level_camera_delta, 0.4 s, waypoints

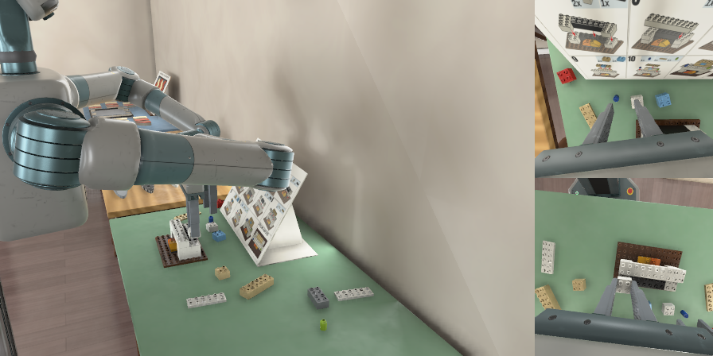R -216 586 1189, 0 100 0, -35 0 94, 30. L -196 607 1405, 0 100 0, 47 0 -88, 47. Base. Camera 675, 0 34 94, 100 0 0

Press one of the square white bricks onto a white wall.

R498523499500500500490 L500500500
